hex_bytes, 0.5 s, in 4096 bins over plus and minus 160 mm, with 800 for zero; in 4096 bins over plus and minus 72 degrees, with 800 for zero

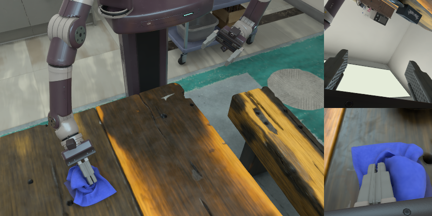R -226 842 493, 44 63 -64, -82 0 -57, 3. L 193 608 859, -64 7 -77, 75 27 -60, 94. Camera 865, 0 72 70, 100 0 0

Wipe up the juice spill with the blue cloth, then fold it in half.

77F5C1761800800800FFE8017FC7FE800800800000
